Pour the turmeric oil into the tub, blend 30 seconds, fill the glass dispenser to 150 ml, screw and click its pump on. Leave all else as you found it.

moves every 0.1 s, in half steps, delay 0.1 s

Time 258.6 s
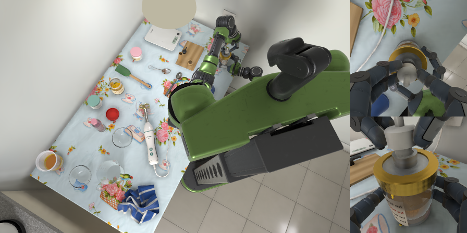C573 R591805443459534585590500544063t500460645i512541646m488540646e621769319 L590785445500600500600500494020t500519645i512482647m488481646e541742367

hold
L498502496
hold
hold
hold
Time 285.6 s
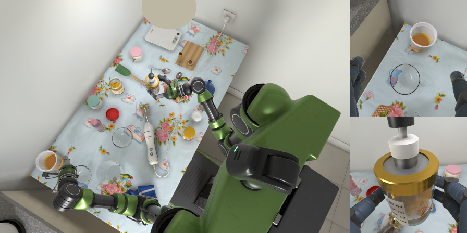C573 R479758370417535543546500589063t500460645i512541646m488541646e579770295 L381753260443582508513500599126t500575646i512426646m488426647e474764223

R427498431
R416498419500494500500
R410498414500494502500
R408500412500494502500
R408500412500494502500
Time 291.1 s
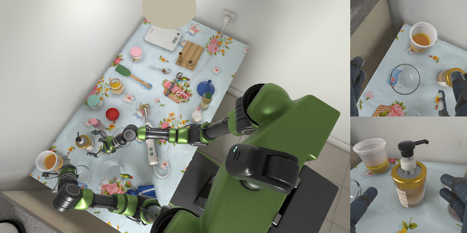C573 R402784302410543511512500599095t500443645i512556647m488555647e541764306 L381753260443582508513500599126t500575646i512426646m488426647e474764223

R571400517496494466500
R576404523495498460500
R576410527495500460500
R570418525495500462500
R555436520498500468500
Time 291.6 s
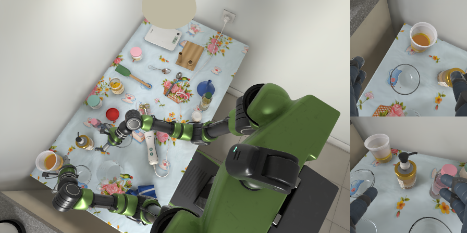C573 R417766306424564507510500600095t500443645i512556647m488555647e539764309 L381753260443582508513500599126t500575646i512426646m488426647e474764223

R539452513498500476500
R524470506499500486500
R512484503
R506494502
hold
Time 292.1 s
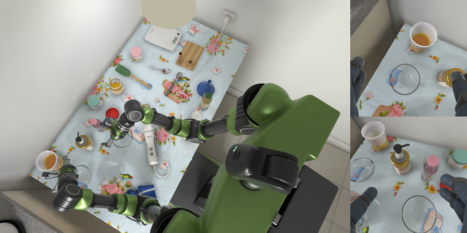C573 R424758309433574507510500600095t500443645i512556647m488555647e535762310 L381753260443582508513500599126t500575646i512426646m488426647e474764223

hold
hold
hold
hold
hold
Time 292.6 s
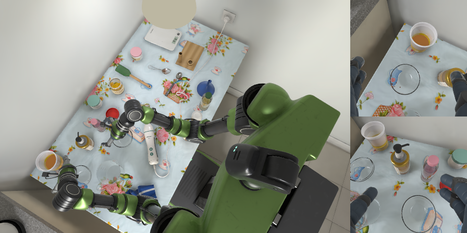C573 R424758309433574507510500600095t500443645i512556647m488555647e535762310 L381753260443582508513500599126t500575646i512426646m488426647e474764223

hold
hold
hold
hold
hold
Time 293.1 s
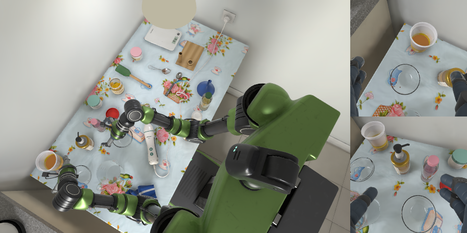C573 R424758309433574507510500600095t500443645i512556647m488555647e535762310 L381753260443582508513500599126t500575646i512426646m488426647e474764223

hold
hold
hold
hold
hold
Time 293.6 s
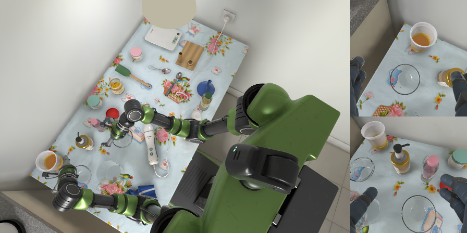C573 R424758309433574507510500600095t500443645i512556647m488555647e535762310 L381753260443582508513500599126t500575646i512426646m488426647e474764223

hold
hold
hold
hold
hold
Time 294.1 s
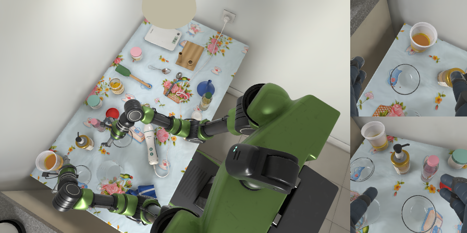C573 R424758309433574507510500600095t500443645i512556647m488555647e535762310 L381753260443582508513500599126t500575646i512426646m488426647e474764223

done
